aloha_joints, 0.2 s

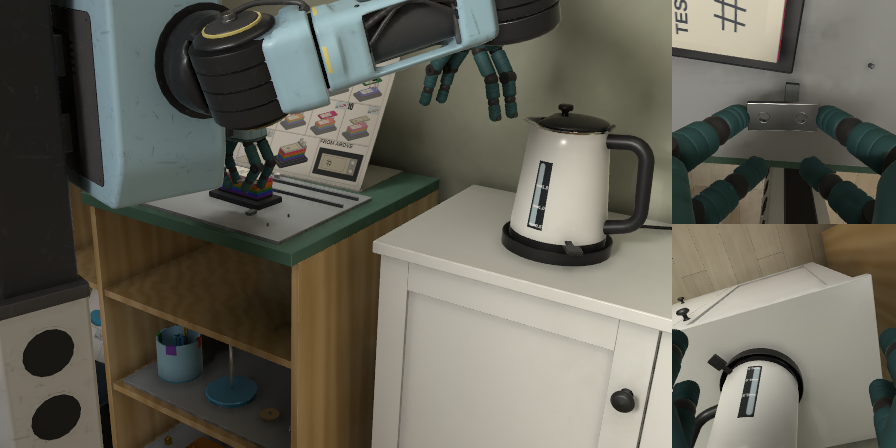R joints 111 36 -95 86 -74 98 141, 507 -161 260, 0 0 -100, 0 100 0, 112, tips 19 -66 131, 19 66 131, -19 66 131, -19 -66 131. L joints 98 65 -111 131 -96 78 -4, 361 213 73, 1 0 -100, 34 -94 0, 38, tips 19 26 131, 19 -28 131, -19 -18 129, -19 18 129. Torso joints 662. Base. Camera -339 -850 463, 62 71 -35, 76 -65 2
[1.718, 1.133, -1.930, 2.287, -1.681, 1.355, -0.068, 0.34, 0.019, 0.026, 0.131, 0.019, -0.028, 0.131, -0.019, -0.018, 0.129, -0.019, 0.018, 0.129, 1.934, 0.633, -1.664, 1.508, -1.286, 1.711, 2.453, 1.00, 0.019, -0.066, 0.131, 0.019, 0.066, 0.131, -0.019, 0.066, 0.131, -0.019, -0.066, 0.131, 0.662, 0.000, 0.000, 0.000]

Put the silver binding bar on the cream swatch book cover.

[1.766, 1.205, -1.877, 2.260, -1.602, 1.429, 0.147, 0.20, 0.019, 0.022, 0.130, 0.019, -0.022, 0.130, -0.019, -0.022, 0.130, -0.019, 0.022, 0.130, 1.934, 0.632, -1.664, 1.507, -1.287, 1.711, 2.453, 1.00, 0.019, -0.066, 0.131, 0.019, 0.066, 0.131, -0.019, 0.066, 0.131, -0.019, -0.066, 0.131, 0.662, 0.000, 0.000, 0.000]
